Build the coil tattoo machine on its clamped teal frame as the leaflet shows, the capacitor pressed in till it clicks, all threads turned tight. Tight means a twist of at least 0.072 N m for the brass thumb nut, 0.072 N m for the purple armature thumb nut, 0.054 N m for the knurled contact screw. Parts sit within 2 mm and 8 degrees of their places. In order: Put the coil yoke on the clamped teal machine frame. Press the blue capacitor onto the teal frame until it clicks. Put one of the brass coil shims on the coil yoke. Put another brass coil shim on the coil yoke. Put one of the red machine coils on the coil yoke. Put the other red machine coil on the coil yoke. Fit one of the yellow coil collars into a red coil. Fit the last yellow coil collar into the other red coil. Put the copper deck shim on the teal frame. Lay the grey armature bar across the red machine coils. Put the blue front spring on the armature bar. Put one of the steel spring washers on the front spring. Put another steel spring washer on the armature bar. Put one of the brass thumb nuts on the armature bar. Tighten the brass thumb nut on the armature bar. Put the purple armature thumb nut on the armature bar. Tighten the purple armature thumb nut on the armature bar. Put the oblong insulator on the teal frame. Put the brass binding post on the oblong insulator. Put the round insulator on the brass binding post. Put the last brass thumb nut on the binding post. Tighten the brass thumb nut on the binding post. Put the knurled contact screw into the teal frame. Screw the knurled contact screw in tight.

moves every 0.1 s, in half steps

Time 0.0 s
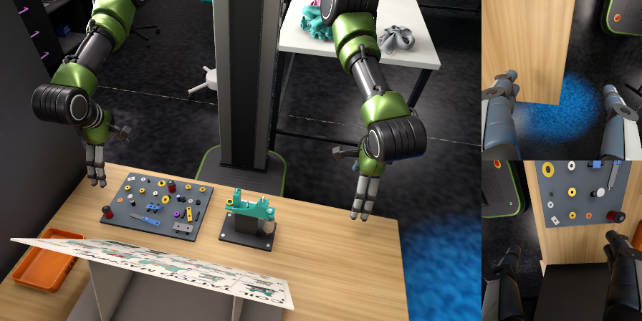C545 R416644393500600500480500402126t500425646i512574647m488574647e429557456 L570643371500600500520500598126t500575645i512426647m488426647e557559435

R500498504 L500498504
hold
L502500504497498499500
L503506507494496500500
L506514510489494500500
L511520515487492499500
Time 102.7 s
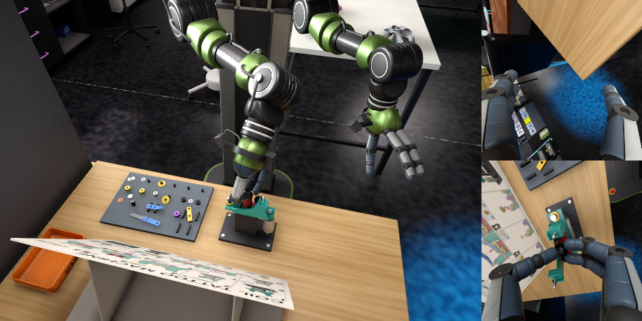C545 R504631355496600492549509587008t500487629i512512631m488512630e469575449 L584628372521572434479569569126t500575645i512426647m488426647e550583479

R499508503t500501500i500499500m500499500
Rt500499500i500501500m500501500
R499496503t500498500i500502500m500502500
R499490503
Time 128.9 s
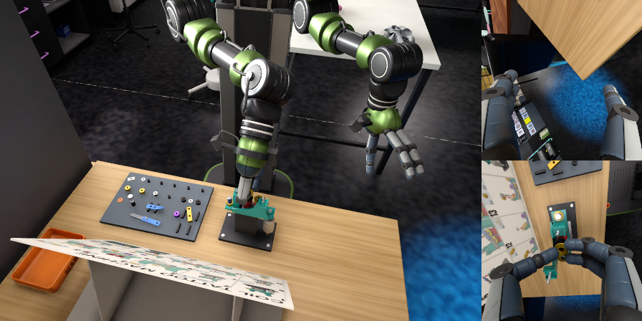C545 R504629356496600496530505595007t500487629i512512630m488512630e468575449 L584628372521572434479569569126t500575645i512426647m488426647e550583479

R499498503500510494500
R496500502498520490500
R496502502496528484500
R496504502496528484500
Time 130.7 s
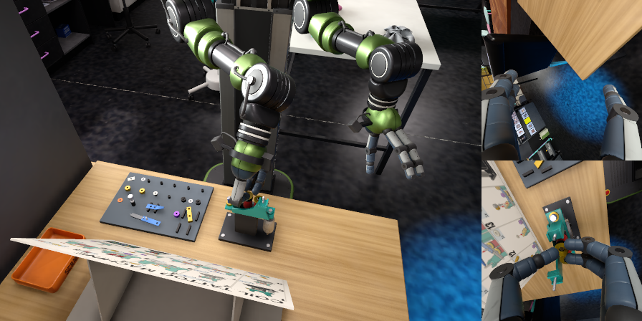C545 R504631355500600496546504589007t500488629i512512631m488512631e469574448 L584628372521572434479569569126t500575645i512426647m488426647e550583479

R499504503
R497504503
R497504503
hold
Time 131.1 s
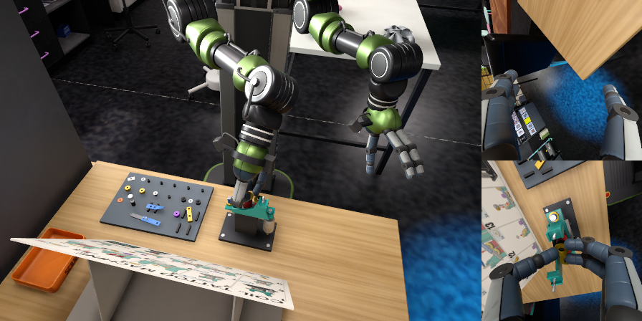C545 R504631355498600497546504589006t500488628i512511630m488511630e469574447 L584628372521572434479569569126t500575645i512426647m488426647e550583479

Ri500498499m500498499
Rt500501500
Rt500500501m500500501
hold
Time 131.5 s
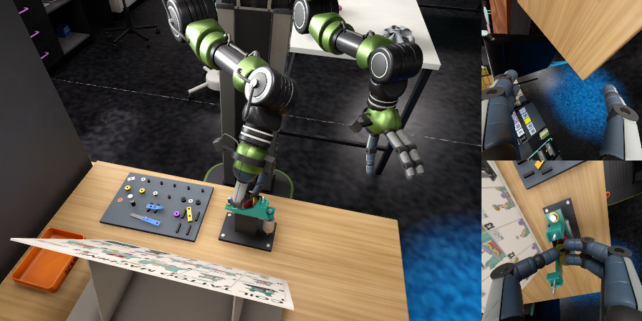C545 R504632355498600497546504589005t500489628i512511630m488510629e469574447 L584628372521572434479569569126t500575645i512426647m488426647e550583479

hold
Rt500501499i500499500
Rt500502499m500499500
hold
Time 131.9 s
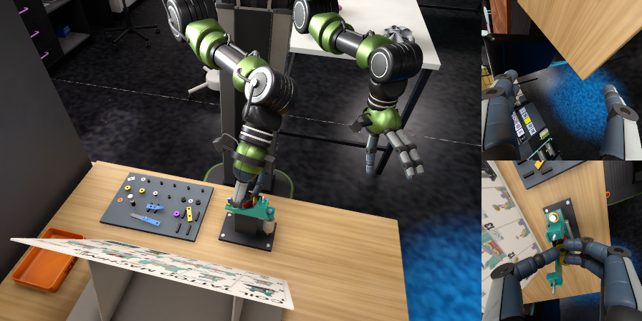C545 R504632355498600497546504589005t500489629i512511630m488510630e469574447 L584628372521572434479569569126t500575645i512426647m488426647e550583479

hold
R497500503i500498500
Rt500501500i500499500
Rt500499500i500500499
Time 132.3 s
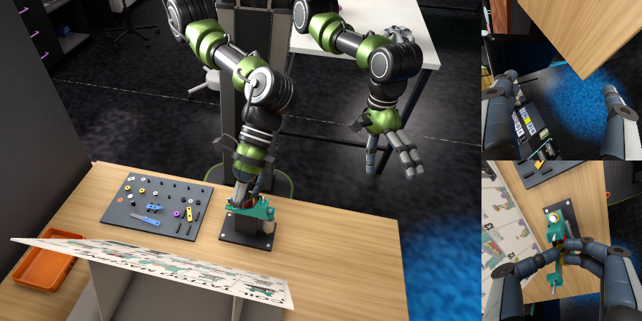C545 R504632355498600497546504589004t500489629i512511631m488509630e469574447 L584628372521572434479569569126t500575645i512426647m488426647e550583479

Rt500498500i500502500m500502500
Rt500497500i500503500m500504500
Rt500497500i500503500
Rm500504500
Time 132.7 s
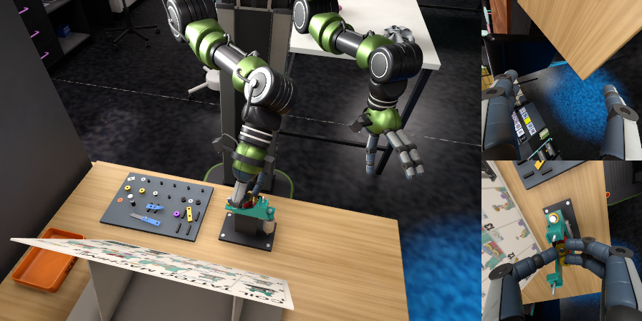C545 R504632355498600497546504589009t500486629i512513631m488512630e469574447 L584628372521572434479569569126t500575645i512426647m488426647e550583479

hold
Ri500501500
Rt500499501
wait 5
R499494503
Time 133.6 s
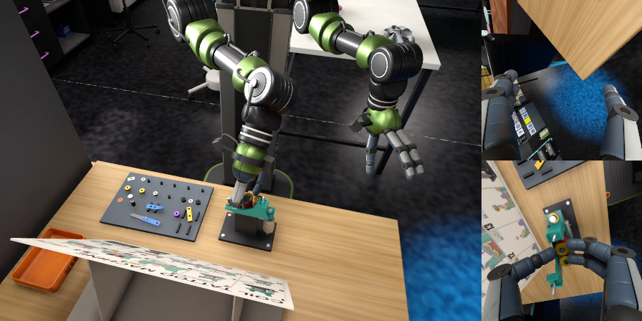C545 R504632355498600497546504589013t500485630i512514631m488514630e469574447 L584628372521572434479569569126t500575645i512426647m488426647e550583479

R499488503
R499480503
R497476503
hold
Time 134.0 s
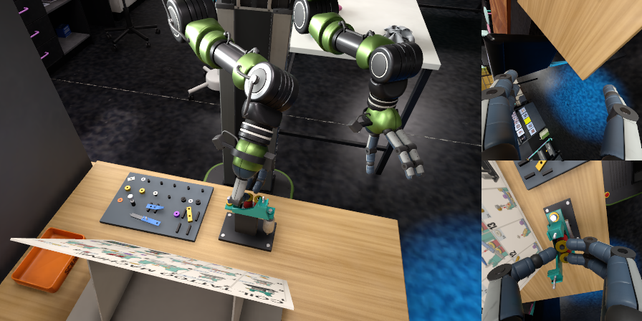C545 R504630355498600497546504589013t500485630i512514631m488514630e469574448 L584628372521572434479569569126t500575645i512426647m488426647e550583479

hold
R498496501
hold
hold
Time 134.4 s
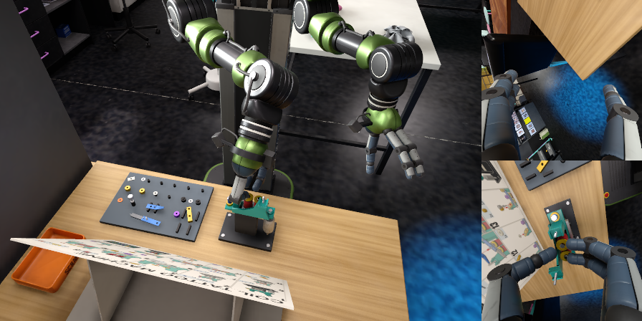C545 R503628355498600497546504589013t500485630i512514631m488514630e469574447 L584628372521572434479569569126t500575645i512426647m488426647e550583479

R499498503
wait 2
R493472505500502500500t500501499i500499499
R482454508500508500500t500504498i500497499m500498499
R448462515500534500500t500501499i500499500m500499500
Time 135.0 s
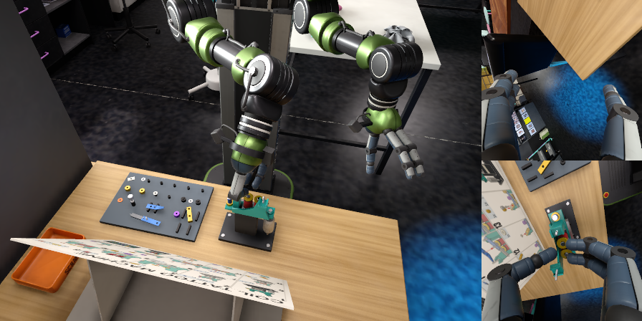C545 R503625355498600497547504588011t500486629i512514630m488514630e469574448 L584628372521572434479569569126t500575645i512426647m488426647e550583479

R412494524500564500500t500502499i500498500m500498500
R382524530500588500500t500502499i500498499
R366544532500598500500t500500501i500499500m500500501
R360552534501600502500i500501501
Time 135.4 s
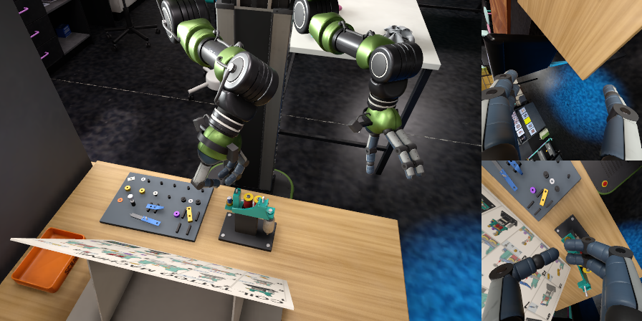C545 R486627360498600498580503561007t500488628i512512630m488512630e464576449 L584628372521572434479569569126t500575645i512426647m488426647e550583479

R359554535501602502500i500501501
R359556537501602502500t500499501
R358556538499602503500
R359556537501602502500
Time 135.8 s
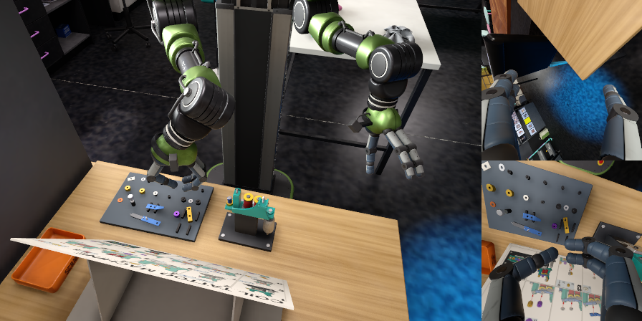C545 R462636365497600499600503506009t500487629i512512630m488513631e457577449 L584628372521572434479569569126t500575645i512426647m488426647e550583479

R359554537501600502500
R359554537501600502500
R359554537501600502500
R366552537501598502500
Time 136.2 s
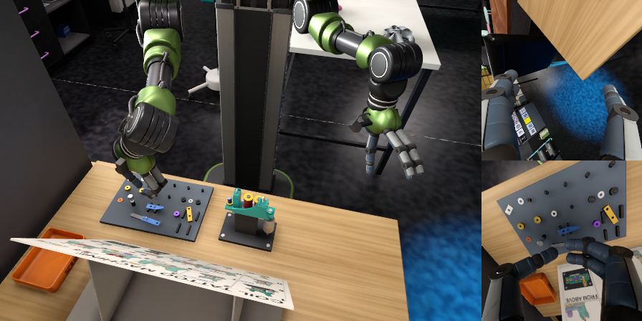C545 R439646371497600501586503449009t500486630i512512630m488513631e450576446 L584628372521572434479569569126t500575645i512426647m488426647e550583479

R376550535500590500500
R405544527500570500500
R434538519500548500500
R467524509
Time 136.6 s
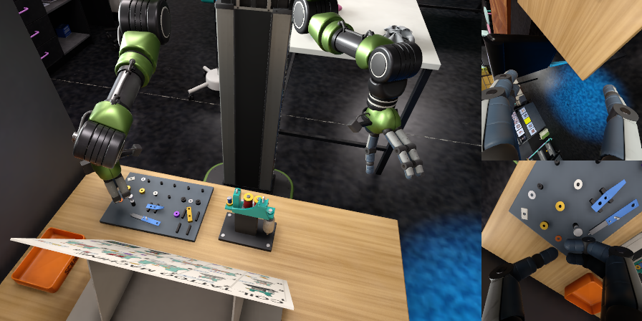C545 R421654375498600503556503417009t500486630i512512630m488513631e442574441 L584628372521572434479569569126t500575645i512426647m488426647e550583479

R485510506501510502500
R497502503
hold
hold
